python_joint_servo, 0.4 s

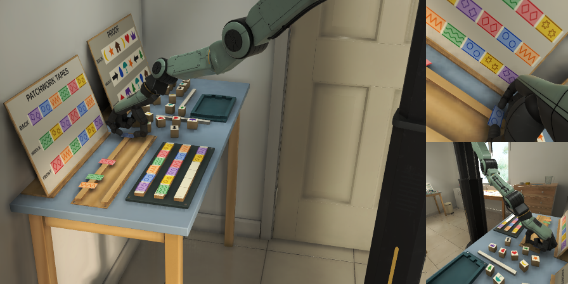R joints 15 40 28 28 -37 -46, 767 -108 807, 1 0 -100, 97 23 1, 21, tips 22 28 129, 22 84 130, 8 52 89, -13 49 79. Torso joints 772. Base. Camera -183 1212 1565, 40 -81 -43, -89 -45 3
arm.servo_j([0.266, 0.694, 0.490, 0.497, -0.650, -0.810])
arm.gripper.move(0.021)
arm.move_thumb(0.022, 0.028, 0.129)
arm.move_index(0.022, 0.084, 0.130)
arm.move_middle(0.008, 0.052, 0.089)
arm.move_ring(-0.013, 0.049, 0.079)
torso.move(0.772)
base.move(0.000, 0.000, 0.000)

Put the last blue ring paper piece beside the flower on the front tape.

arm.servo_j([0.266, 0.693, 0.491, 0.497, -0.650, -0.810])
arm.move_thumb(0.022, 0.027, 0.128)
arm.move_index(0.022, 0.083, 0.130)
arm.move_middle(0.008, 0.052, 0.086)
arm.move_ring(-0.013, 0.049, 0.076)
